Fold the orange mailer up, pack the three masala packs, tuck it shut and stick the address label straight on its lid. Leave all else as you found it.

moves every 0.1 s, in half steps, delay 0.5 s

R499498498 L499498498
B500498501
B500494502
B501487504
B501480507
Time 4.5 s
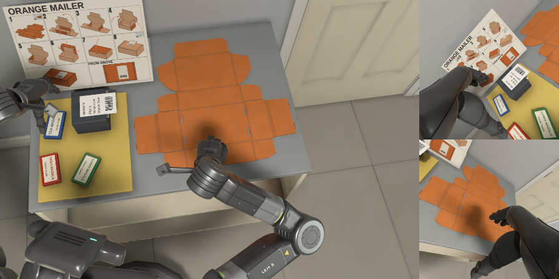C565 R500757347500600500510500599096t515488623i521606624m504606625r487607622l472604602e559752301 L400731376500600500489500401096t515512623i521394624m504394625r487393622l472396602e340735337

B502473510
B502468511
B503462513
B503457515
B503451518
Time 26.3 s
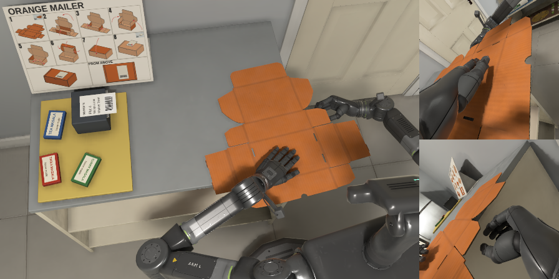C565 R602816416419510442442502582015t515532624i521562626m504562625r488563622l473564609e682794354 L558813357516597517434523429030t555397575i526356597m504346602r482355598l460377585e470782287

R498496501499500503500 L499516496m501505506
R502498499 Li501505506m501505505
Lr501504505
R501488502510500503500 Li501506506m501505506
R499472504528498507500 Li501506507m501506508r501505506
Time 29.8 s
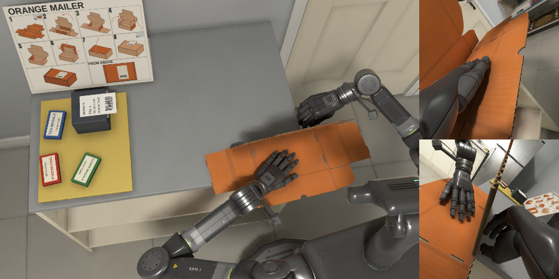C565 R585793396473596488408471472016t515532624i521563625m504562625r488563622l473564609e674783367 L559819356520595523435530431031t555397575i527356597m504345600r481353593l460377585e471784282

R503502503493494509500i501506502 Lr500501502
R514494527485488529500i502506502 Lm499515514
R521490548476486545500i502507501 Lr500502502
R525492559466488548500 Lm499515515r500501501
R520500556456490543500i500501500
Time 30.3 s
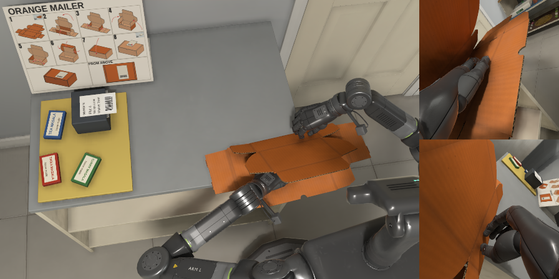C565 R583795389494600500403494478014t515532624i520560625m504562625r488563622l473564609e673779370 L559819357520595522435530431031t555397575i527357596m505345600r482354596l460377585e471785283

R514508552450492539500i500498500 Li499505506m500515515r501502502
R511514549446498532500i500497500 Lm500516515
R511520549444502527500i499496499
R521522548447506519500i499497499 Li499506507r500502502
R537524550458512513500i499497499 Lm499516515r500502502
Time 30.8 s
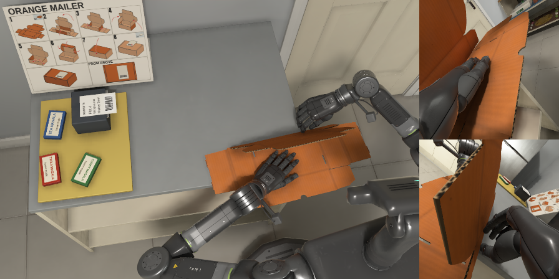C565 R585793396472595485409469473018t515532624i522567626m504562625r488563622l473564609e674783367 L559819357520595523435530431030t555397575i527357596m504346600r482354597l460377585e471785283

R562518548483518500500 Li500505506r500502503
R582506539517520488500i500499500
R582498522543522476500e599488475 Li500505505
R561498497553526470500 Li500504505
R539502473554528466500 Lr501501501
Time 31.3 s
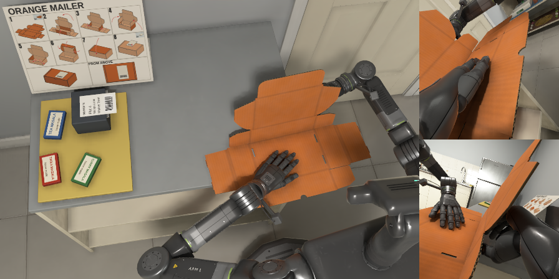C565 R588796407450569447422438492016t515532624i521564626m504562625r488563622l473564609e662786369 L559819357520595523435530431030t555397575i527357597m504346601r482355597l460377585e471785282

R532504453556530465500 Li500504504m500516515
R523502432546522473500
R505502407527510486500 Li500505505
R477502394511496494500 Li500503503m500516515
R448504395502486499500 Lr500501501
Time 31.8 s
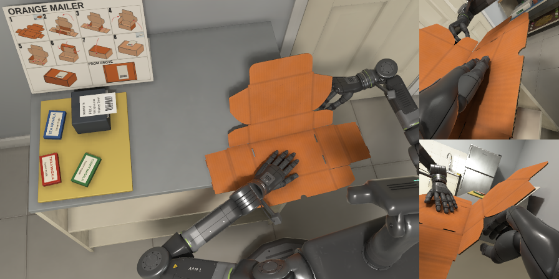C565 R604798415450579466416446499015t515532624i521562625m504562625r488563622l473564609e676784365 L559819357520595523434530431030t555397575i527357597m504346602r482355598l460377585e471784282

R468500422499482504500
R531494457498478511500 Li501503502m500516514
R587486482498476518500i500502500 Li501502501m502515513
R619484500497478520500 Li501502501r500499499
R601488502498482518500e535478468 Li501501500m502514512
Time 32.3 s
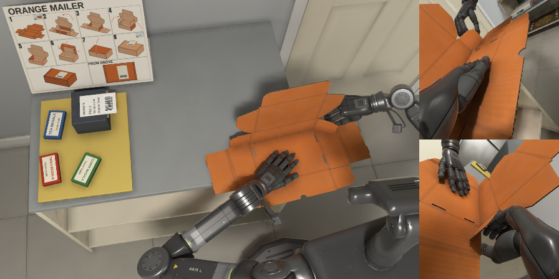C565 R608800399463593499407463498015t515532624i521561625m504562625r488563622l473564609e699783350 L559818356520595523435531431029t555397575i526358599m504347602r483356598l460377585e471784282

R556492503 Li502500498
Li502499497
R503498503498498501500 Li502499496
Li502498495m502515514
Li502498495m502515514
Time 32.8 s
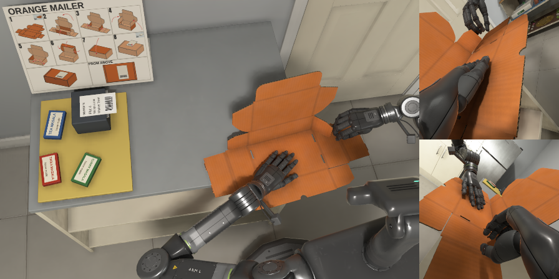C565 R616798389455589491413454484015t515532624i521562625m504562625r488562622l473564609e706782342 L559818356520595524435531431028t555397575i526358599m503348603r483356598l460377585e470784282

Li501498495
Li499500501m503516515r499501501
R497502503 Li498502504
Lm503516516
Li499502503
